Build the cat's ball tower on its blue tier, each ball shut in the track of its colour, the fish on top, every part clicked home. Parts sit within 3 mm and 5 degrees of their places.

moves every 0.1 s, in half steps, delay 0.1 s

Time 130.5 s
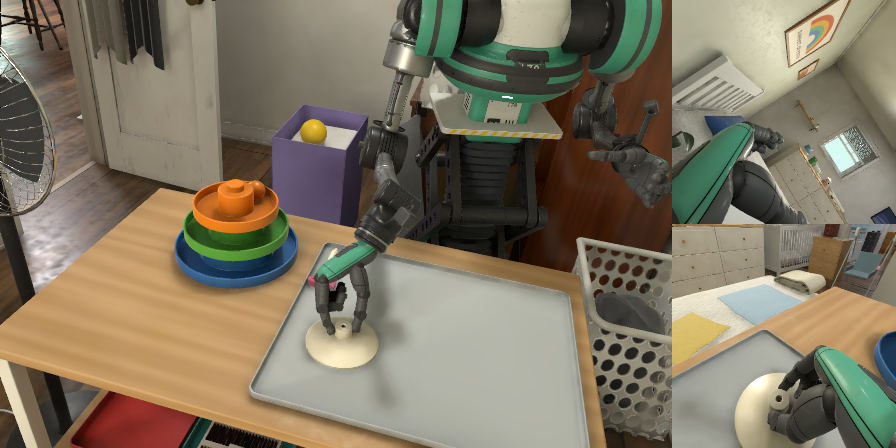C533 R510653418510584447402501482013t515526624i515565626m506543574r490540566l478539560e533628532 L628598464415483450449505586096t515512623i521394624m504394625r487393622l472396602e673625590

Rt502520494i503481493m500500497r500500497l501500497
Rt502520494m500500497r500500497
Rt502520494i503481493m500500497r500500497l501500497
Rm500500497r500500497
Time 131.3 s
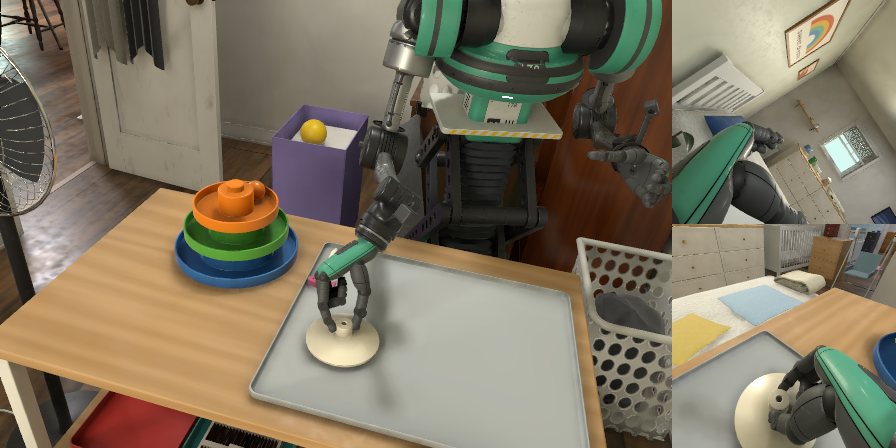C533 R510649418510584447402501482011t515527624i516563625m507544566r490540559l479539553e532628532 L628598464415483450449505586096t515512623i521394624m504394625r487393622l472396602e673625590

R477404526500508500500
R463410543500512500500
R450418558502516499500m500501499r500501499l500501499e499500503
R442424566502518499500e508502503
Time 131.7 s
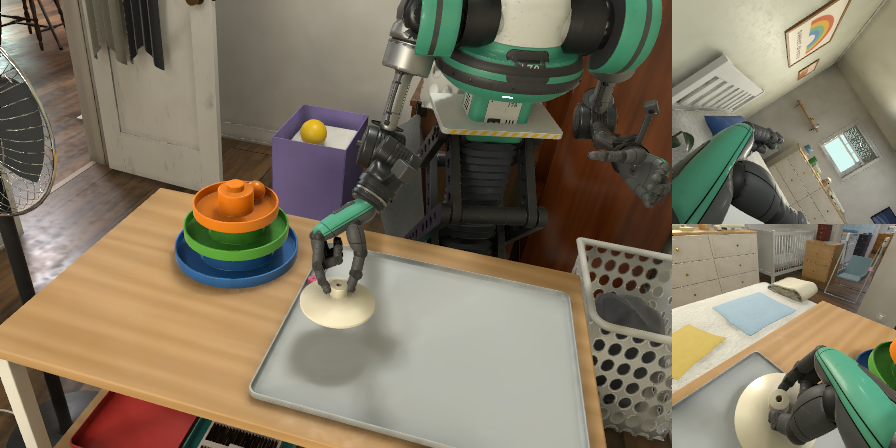C533 R504631424507584446401501487011t515527624i516563625m507544564r490541557l479540552e531627531 L628598464415483450449505586096t515512623i521394624m504394625r487393622l472396602e673625590

R440430571502522499500
R438440577501522502500t503520494r499501499l500501499
R431452580501524502500
R428464583503524501500e497506517
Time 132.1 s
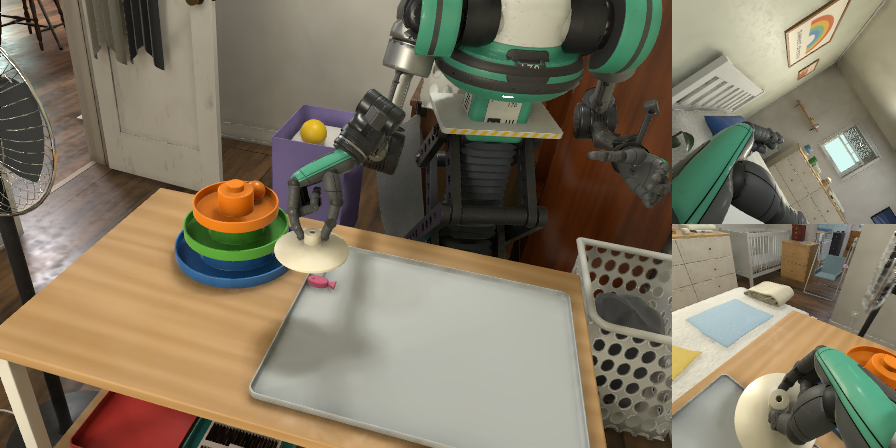C533 R492617439500584446400501501012t515527624i516563625m507545563r490542556l478542551e529628533 L628598464415483450449505586096t515512623i521394624m504394625r487393622l472396602e673625590

R427478586502524499500e512508517
R427492591502526499500e512510525
R425500591503526501500e498508534
R425504591503526501500
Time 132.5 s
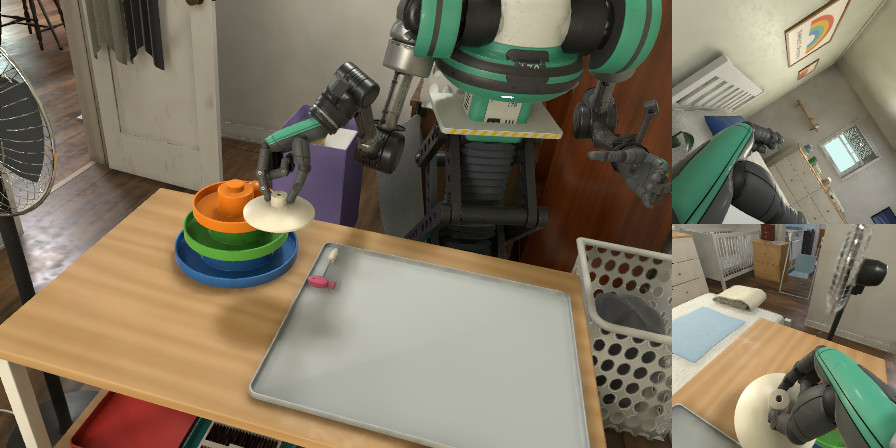C533 R477613456491585447402501518012t515527624i516563625m507545563r490542556l478542551e531629538 L628598464415483450449505586096t515512623i521394624m504394625r487393622l472396602e673625590

R427504586500526500500
R433504579500524500500
R446504564503520501500
R461502549503514501500
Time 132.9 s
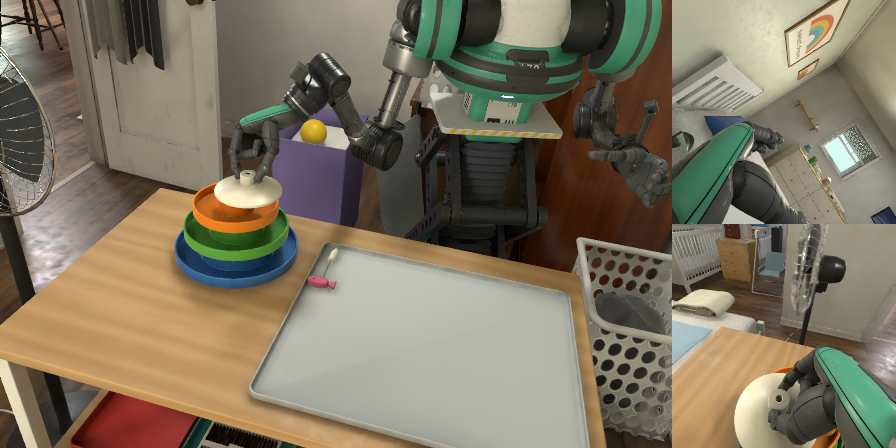C533 R463614473483585450406501534012t515527624i516563625m507545563r490542556l478542551e529630544 L628598464415483450449505586096t515512623i521394624m504394625r487393622l472396602e673625590

R477500531501508502500
R489500514500504500500
hold
hold
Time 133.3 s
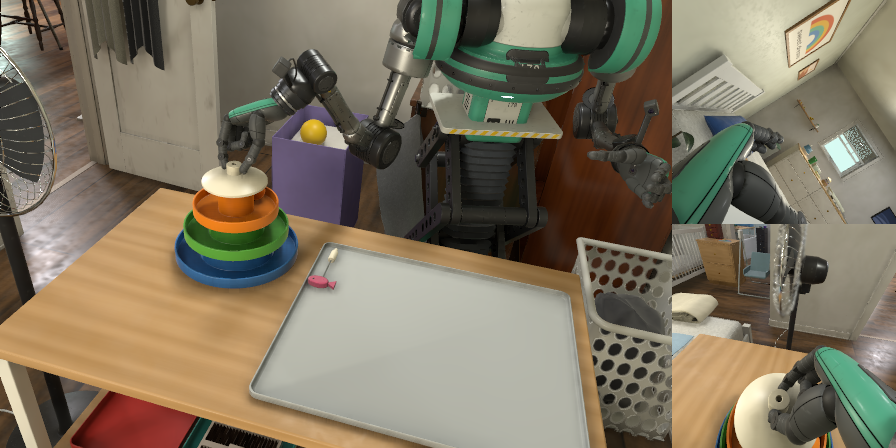C533 R459614479480585451408501539012t515527624i516563625m507545563r490542556l478542551e529630545 L628598464415483450449505586096t515512623i521394624m504394625r487393622l472396602e673625590

hold
R503500501499500503500
R503502503
R503506503499500503500
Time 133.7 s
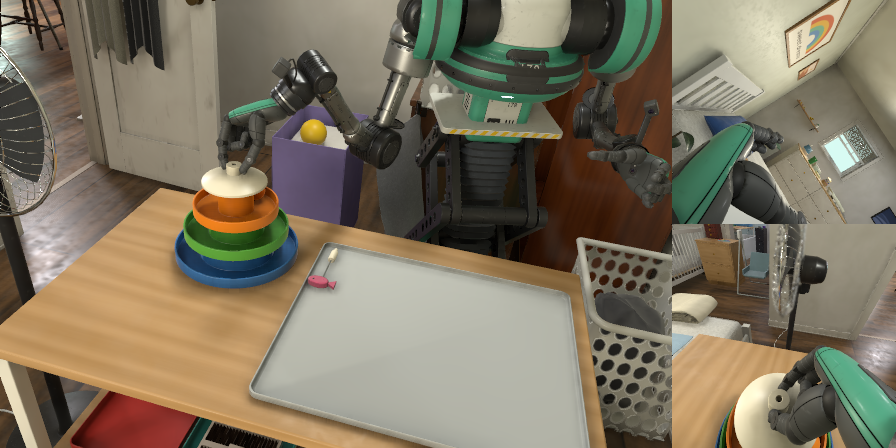C533 R459615479479585451408500539012t515527624i516563625m507545563r490542556l478542551e530631546 L628598464415483450449505586096t515512623i521394624m504394625r487393622l472396602e673625590

R503508501
R500512500
R500512500
R500512500
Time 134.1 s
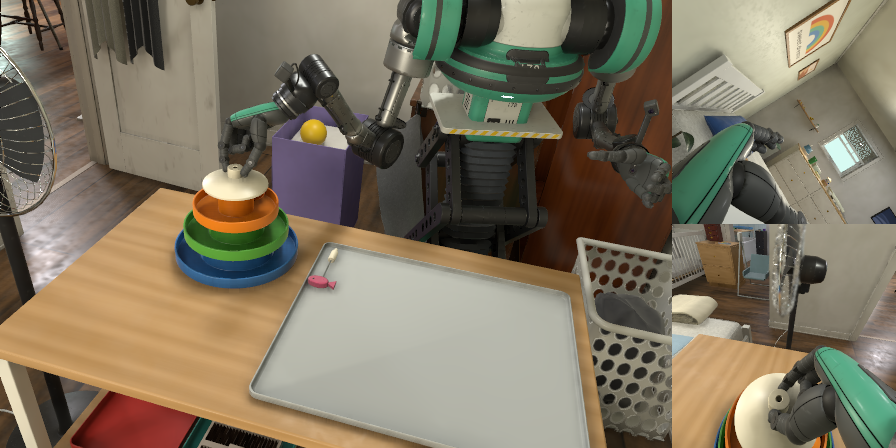C533 R459617479479584451408500539012t515527624i516563625m507545563r490542556l478542551e531631548 L628598464415483450449505586096t515512623i521394624m504394625r487393622l472396602e673625590

R500510500
R500510500
R500512500
R500514500
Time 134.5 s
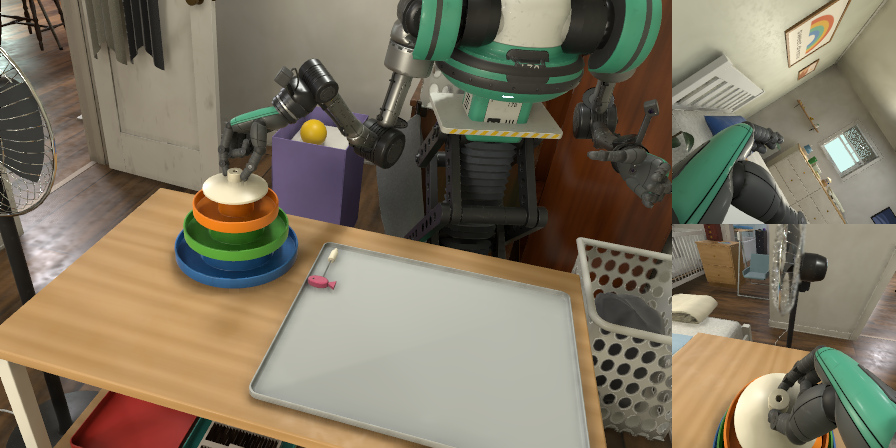C533 R459618479478584450408499539012t515527624i516563625m507545563r490542556l478542551e532631548 L628598464415482450449505586096t515512623i521394624m504394625r487393622l472396602e673625590

R500518500
R500524500
R499528498
R499532498
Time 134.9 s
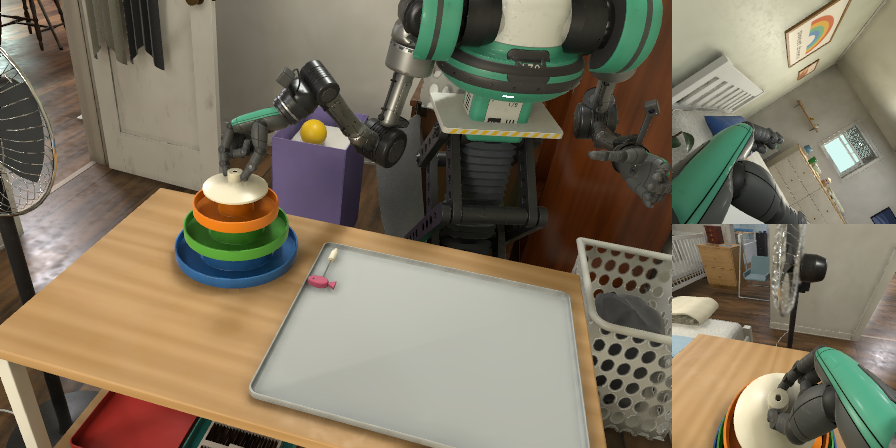C533 R459619479478583449408499539012t517527624i517564625m507545563r490542556l478542551e533632549 L628598464415482450449505586096t515512623i521394624m504394625r487393622l472396602e673625590

R497502497500500500500
R497500497502500499500
hold
hold
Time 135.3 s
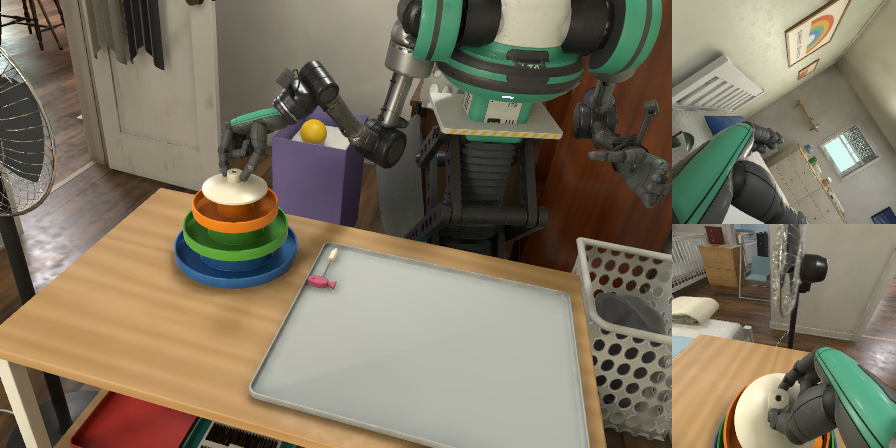C533 R459618479478584450408499539012t516527624i516564625m507545563r490542556l478542551e532632549 L628598464415483450449505586096t515512623i521394624m504394625r487393622l472396602e673625590

hold
R500502500
R502502499502502499500t501515496i502484495r500501500
Rt500506499i500494499
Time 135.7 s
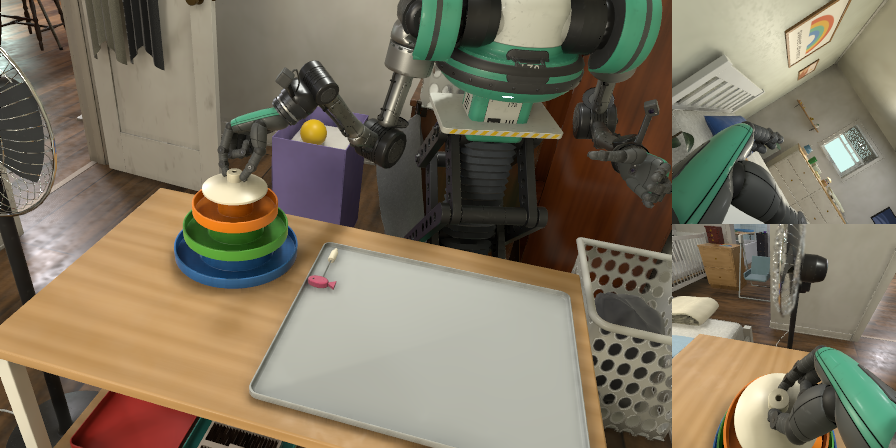C533 R459618479478584450408499539012t516528624i516564625m507545563r490542556l478542551e532632549 L628598464415483450449505586096t515512623i521394624m504394625r487393622l472396602e673625590

R502502499501500497500t500499500i500501500r500499500
Rt500499500i500501500r500499500
Rt500498500i500501500
Rt500498500i500501500
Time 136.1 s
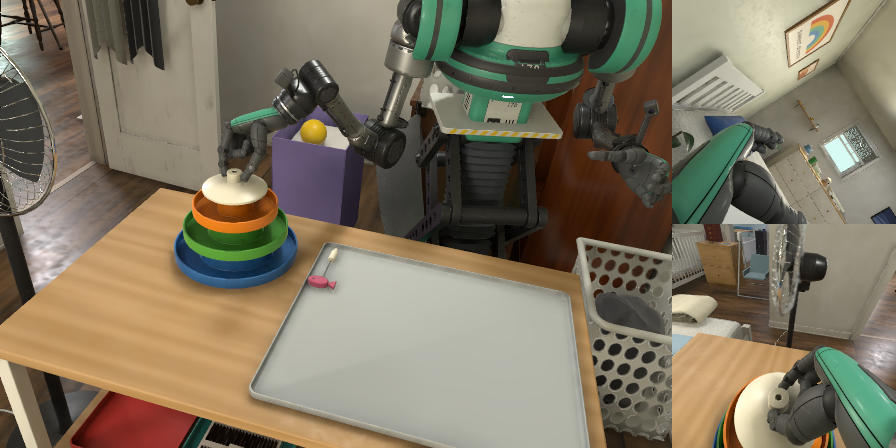C533 R459619479478584450408499539015t516525624i516567626m507545563r490542556l478542550e532632548 L628598464415483450449505586096t515512623i521394624m504394625r487393622l472396602e673625590

Rt500497500i500503500
hold
Rt500499500i500503500
hold
R498498501t500499500i500503499m500500501l500500501
R500480504t500495500i500507499m500499505r500500503l500500503
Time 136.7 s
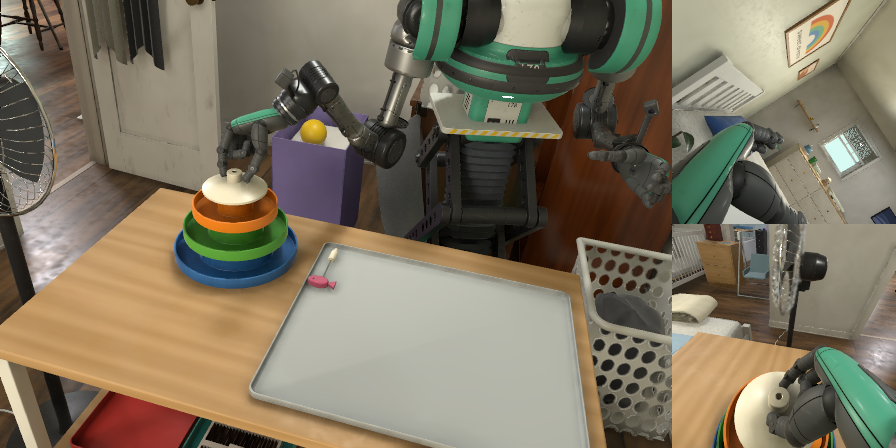C533 R459619479479584450408500539019t516523624i516570626m507545563r490542556l478542550e532632549 L628598464415483450449505586096t515512623i521394624m504394625r487393622l472396602e673625590

R506460508t499502500i499498500m500499511r500498510l501497509
R523444507508500498500t499504500i499497500
R542444501519498493500i499491500e475486450
R559460490528496489500t500504500i500496500e494484430
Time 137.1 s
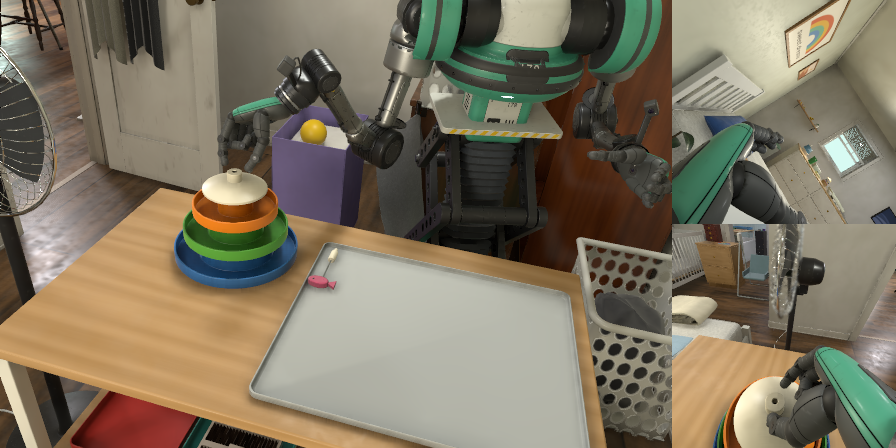C533 R462611480479586453408499539017t515525624i515570625m507543573r490540565l479539559e528630543 L628598464415483450449505586096t515512623i521394624m504394625r487393622l472396602e673625590

R572482480534494487500i500496500e522486419
R578496473537492485500t500499500i500499500e569484405
R578500473537492485500t501505499i501493499m499500499r500500499l500500499e600476397
R580502472537492485500t500499500i500501500m499500500r500500501l501500500e611468407
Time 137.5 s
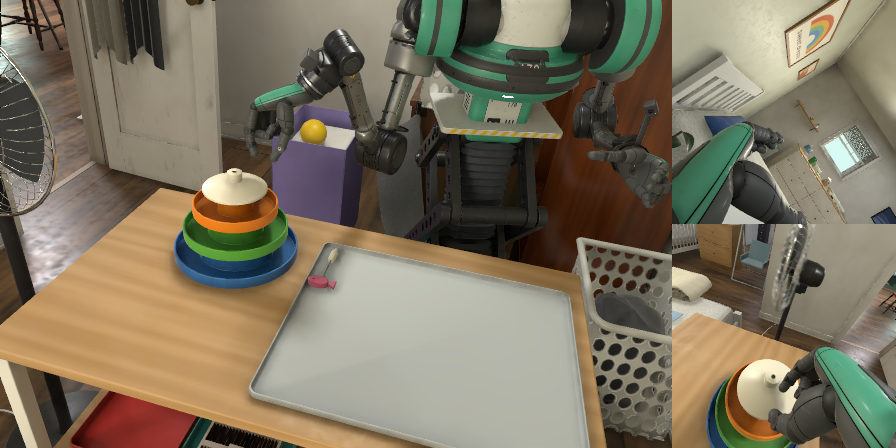C533 R476608477489596473406499535013t515527624i515565625m507543574r490540566l479539560e540626525 L628598464415483450449505586096t515512623i521394624m504394625r487393622l472396602e673624590

R581508474540494486500t501506499i501494499m500500499r500500499l500500499e602466429
R581522474540494486500t500498501i499502501m500500501r500500501l500500501e590468457
R579542475538494487500t500502500i500498500e578478482
R567568478533494489500t499499501i499503501
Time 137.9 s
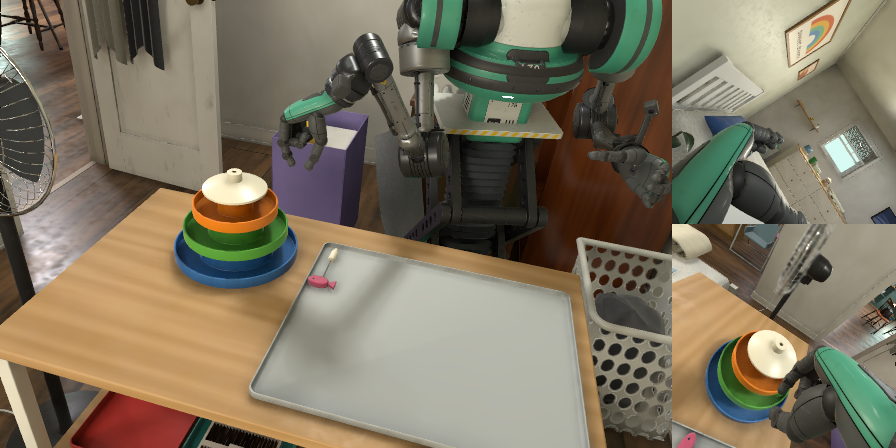C533 R492611473499600499405499530009t515529624i516563625m506543574r490540566l478539559e558620515 L628598464415483450449505586096t515512623i521394624m504394625r487393622l472396602e673624590

R556590483526494490500
R543604489521496493500e514520540
R534608493515498493500e497526546
R522602499509498496500e484528547
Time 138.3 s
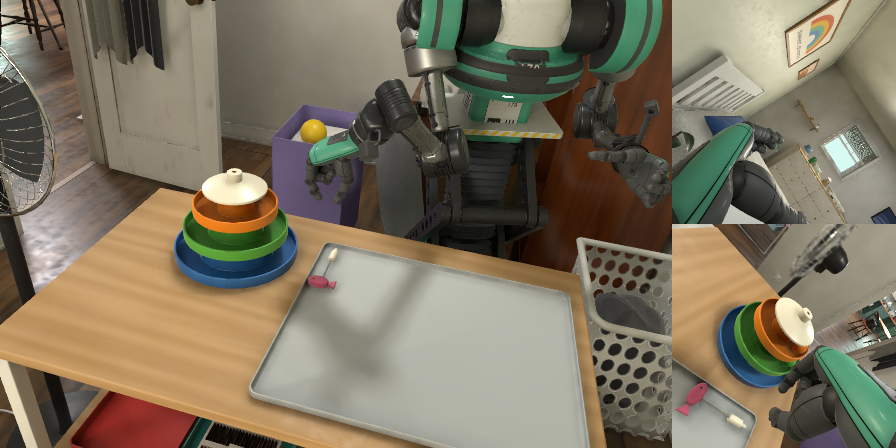C533 R504630471504598517404500527010t515529624i515564626m506543574r490540566l478539560e562624522 L628598464415483450449505586096t515512623i521394624m504394625r487393622l472396602e673624590

R514592502505498498500e481524544
R509570505e477520537
R505550506e478516530
R502528504499500498500e485510516
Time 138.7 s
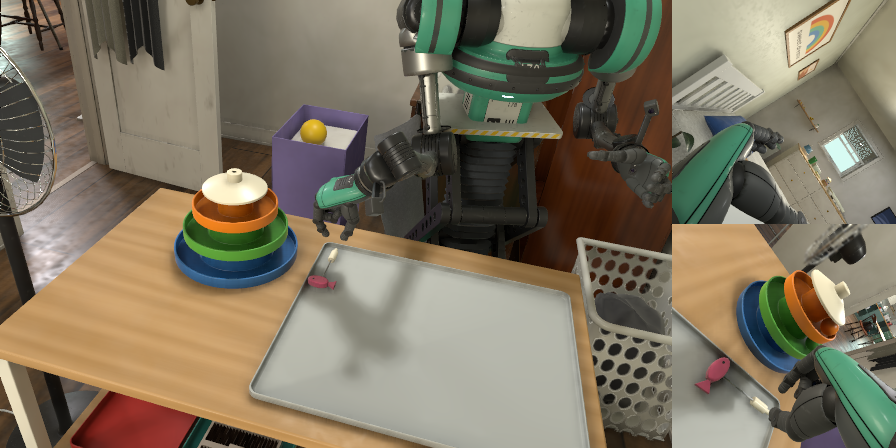C533 R506647471505598521403500526010t515529624i515565626m506543574r490540566l478539560e558628530 L628598464415483450449505586096t515512623i521394624m504394625r487393622l472396602e673625590

hold
hold
hold
R501506502498506501500
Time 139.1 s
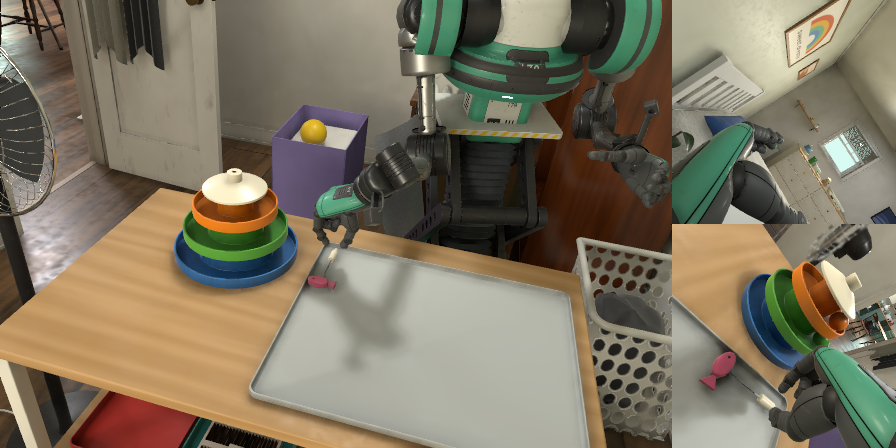C533 R507649471506598521403501526010t515529624i515565626m506543574r490540566l478539560e558628531 L628598464415483450449505586096t515512623i521394624m504394625r487393622l472396602e673625590

R502516504498510501500e496502506
R502522505496512502500e493502510
R502522505496512502500e495502509
R502520504496512502500e500502504
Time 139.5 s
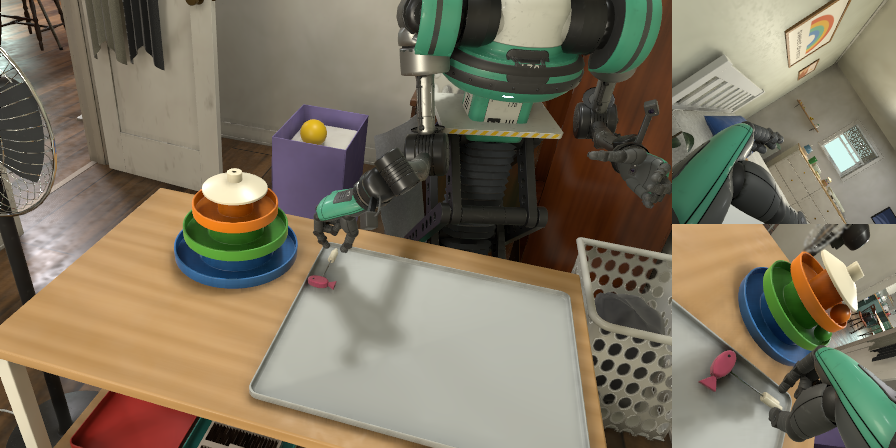C533 R507653472507598518406500533010t515529624i515565626m506543574r490540566l478539560e557629532 L628598464415483450449505586096t515512623i521394624m504394625r487393622l472396602e673624590

R503518503498510501500e499502503
R501510502
hold
R500500500
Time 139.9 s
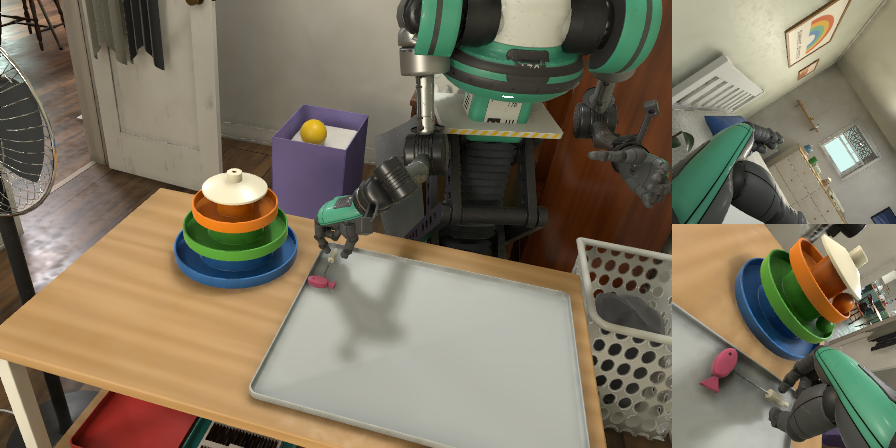C533 R507655472507598517407500538010t515529624i515565626m506543574r490540566l478539560e557629532 L628598464415483450449505586096t515512623i521394624m504394625r487393622l472396602e673625590

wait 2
R500502500
R500506500
R503508501
R506506499
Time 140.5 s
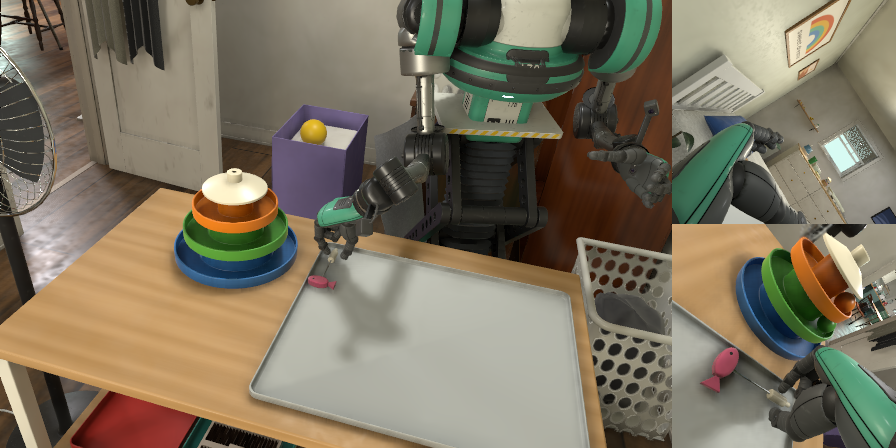C533 R508656472507598517407500538010t515529624i515565626m506543574r490540566l478539560e557629533 L628598464415483450449505586096t515512623i521394624m504394625r487393622l472396602e673625590

R508504498e497502503
R509504496e496502502
R505506498e497502503
R504508498e497500503
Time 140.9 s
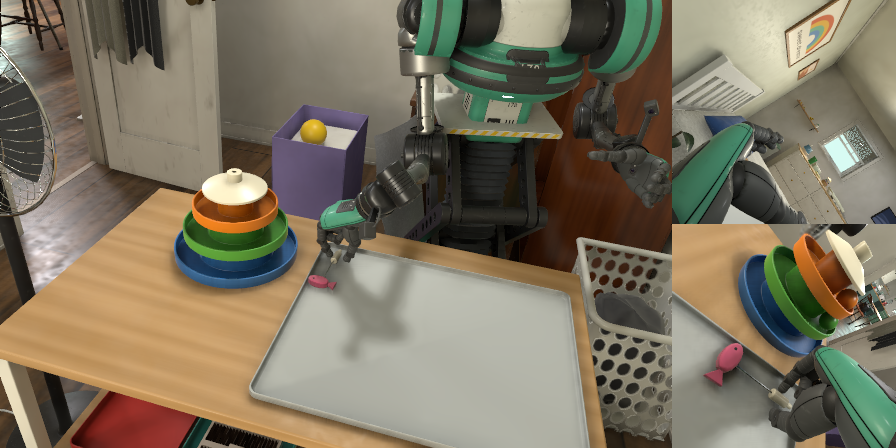C533 R509657472507598517407500538010t515529624i515565626m506543574r490540566l478539560e557629533 L628598464415483450449505586096t515512623i521394624m504394625r487393622l472396602e673625590

R501508502e494502505
R500508500e494502505
R500500500e504500498
Ri500501500
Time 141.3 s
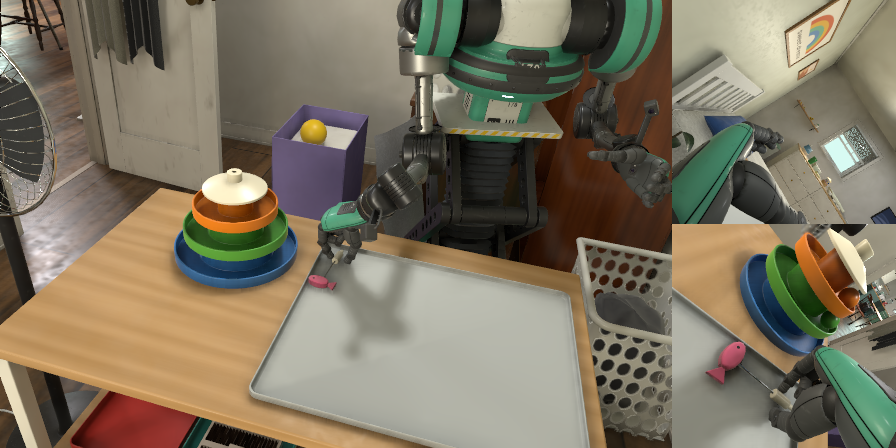C533 R509658472507598517407500537010t514529624i515565626m506543574r490540566l478539560e556629533 L628598464415482450449505586096t515512623i521394624m504394625r487393622l472396602e673624590

hold
hold
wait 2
R500498500t500506500i500494500
hold
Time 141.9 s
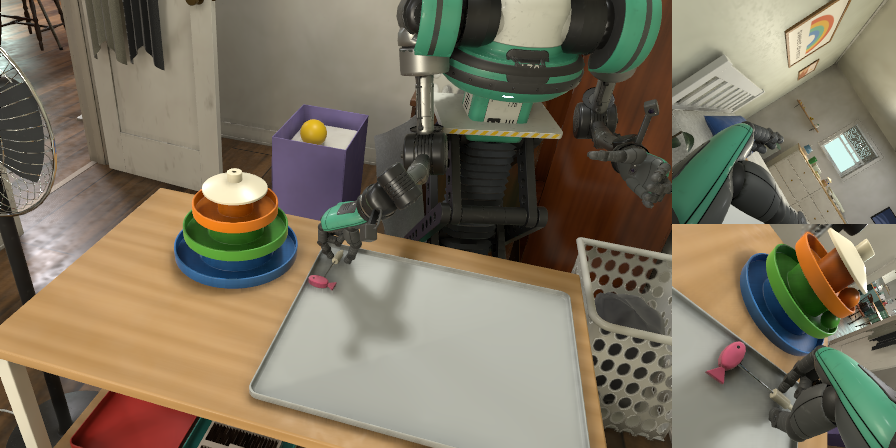C533 R509658472507598517407500538008t515530625i515564626m506543575r490540566l478539560e557629533 L628598464415483450449505586096t515512623i521394624m504394625r487393622l472396602e673625590

Ri501494500
Rt501505500i501494500
Rt501503499i501496499
Rt501507498i501492497m500500498r500501498l501501498
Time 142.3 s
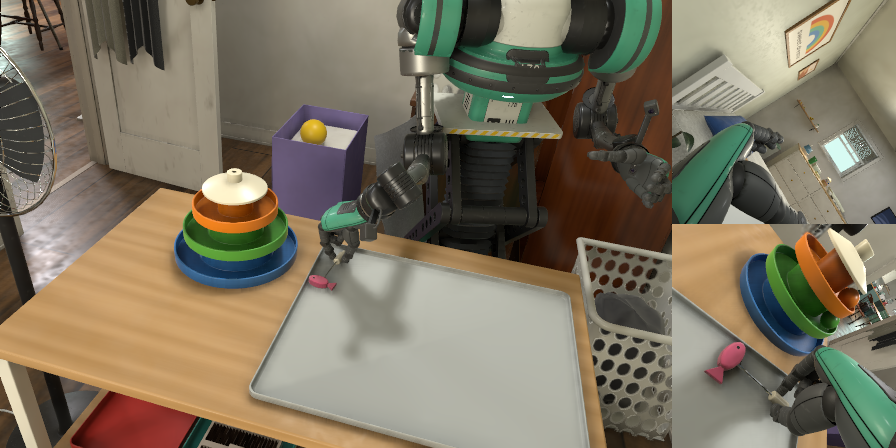C533 R509658472507598517407500538002t515534625i516559626m506543574r490540566l478539560e557629533 L628598464415483450449505586096t515512623i521394624m504394625r487393622l472396602e673625590

Rt501511496i502488495m500500497r500500497
Rt501512496m500500497r500500497l501500497
Rt501513496i502489496m500500497r500500497l501500497
Rm500500497r500500497
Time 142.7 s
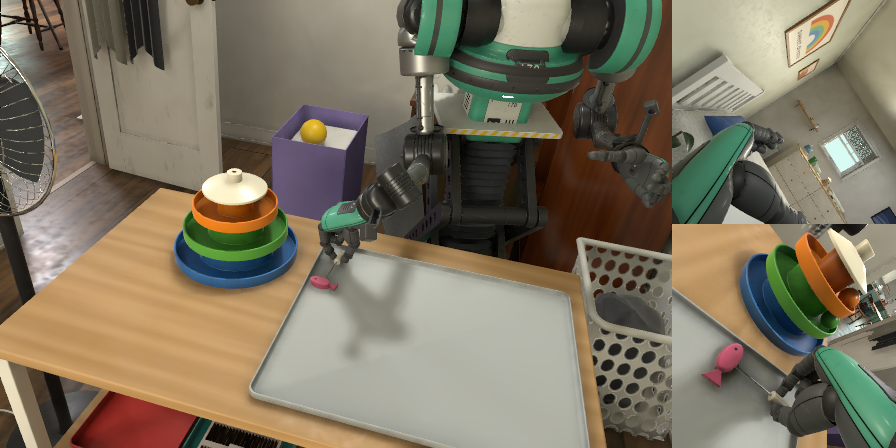C533 R509658472507598517407500538001t515535624i516558625m506544571r490540563l479539557e557629533 L628598464415483450449505586096t515512623i521394624m504394625r487393622l472396602e673625590

Rm500500497r500500497l500500498
Rm500500497r500500497l500500498
hold
R500496500m500500497r500501497l500501498
R500478500e516494491
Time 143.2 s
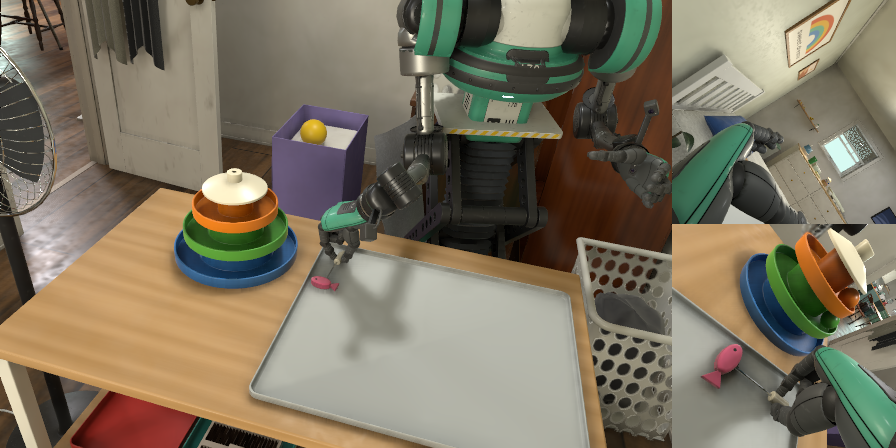C533 R509658472507598517407500538001t515535624i516558625m506544567r490540559l479540554e557629533 L628598464415483450449505586096t515512623i521394624m504394625r487393622l472396602e673625590

R500454500m500500497l500501498e528488480
R498428501496500502500e539482471
R495408502495502502500t502512496m500501498r500501499l500501499e541478464
R486396504489502505500e532478464
